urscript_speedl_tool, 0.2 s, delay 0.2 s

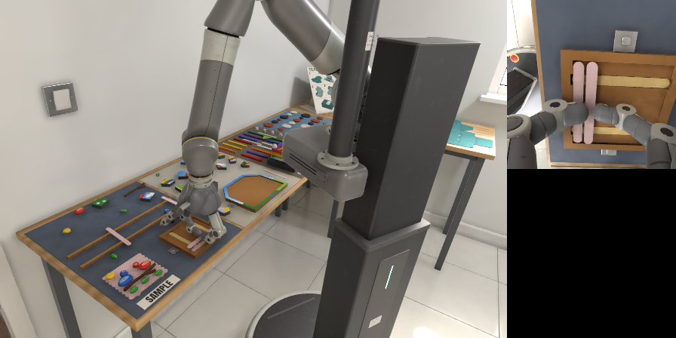R -121 596 739, -2 100 -1, -84 -1 55, 3, tips 0 -15 157, 30 120 161, 0 11 160, -30 118 163. Base. Camera 1414, 2 45 89, 100 -4 0

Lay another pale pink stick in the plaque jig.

speedl(in_tool([0.000, 0.000, 0.000, 0.00, 0.00, 0.00]), a=5)
rq_move(233)
set_thumb([0.000, 0.000, 0.000])
set_index([0.000, 0.012, -0.011])
set_middle([0.000, 0.009, 0.000])
set_ring([0.000, 0.018, -0.016])
set_base([0.000, 0.000, 0.00])
